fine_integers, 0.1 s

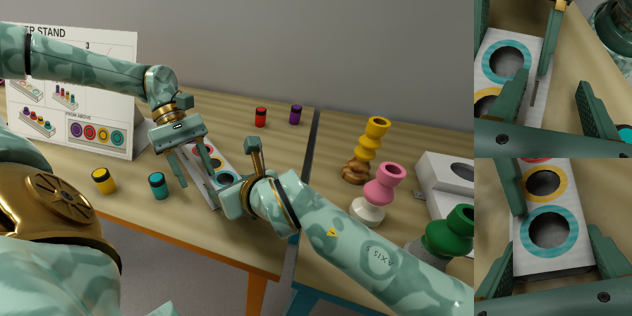R 402 322 20, 13 78 -61, 99 -16 1, 68. L 355 367 51, -9 -72 -69, -99 15 -3, 51. Base. Head 49 41. Camera 200 63 393, 50 56 -66, 75 -66 0
40193,32223,2032,-18200,-15629,-9080,6813,35493,36735,5116,15931,-18706,7083,5131,0,0,0,8500,7208

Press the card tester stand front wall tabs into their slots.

40111,32238,2185,-18245,-15530,-8853,6205,35355,36772,4587,16019,-18638,6855,5121,-4,5,3,8496,7209
